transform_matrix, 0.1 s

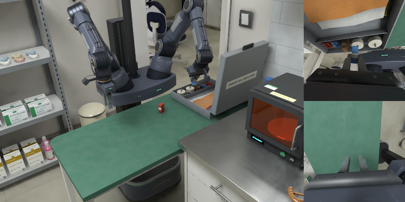R 379 -354 160, 0 0 -100, -100 -1 0, 27. L 337 204 115, -57 17 -80, -27 -96 -1, 19. Base. Camera 1493 -766 804, -76 44 -48, 53 84 -6
right matrix: 0.005 -1.000 0.004 0.379 -1.000 -0.005 0.002 -0.354 -0.002 -0.004 -1.000 0.160; gripper: 0.027
left matrix: 0.776 -0.271 -0.570 0.337 -0.213 -0.963 0.167 0.204 -0.594 -0.008 -0.804 0.115; gripper: 0.019
base: 0.000 0.000 0.000

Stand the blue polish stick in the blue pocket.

right matrix: 0.005 -1.000 0.004 0.378 -1.000 -0.005 0.003 -0.354 -0.003 -0.004 -1.000 0.160
left matrix: 0.756 -0.161 -0.635 0.333 -0.121 -0.987 0.106 0.218 -0.644 -0.003 -0.765 0.116; gripper: 0.000
